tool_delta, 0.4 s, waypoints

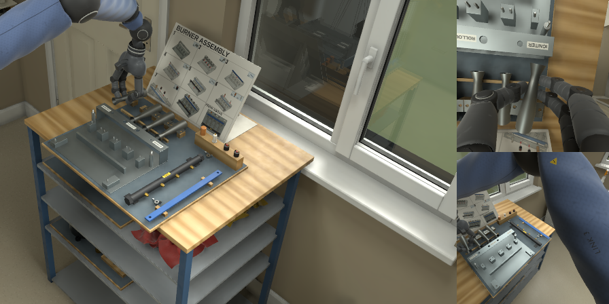R -240 1138 1691, -18 98 -8, -76 -9 65, 15, tips 0 -20 175, 15 19 176, -15 15 179. Base. Camera 2131, 7 62 78, 99 -12 0

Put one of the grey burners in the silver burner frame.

R578489495500501500486t500523489i500483493m500472486 B500500500
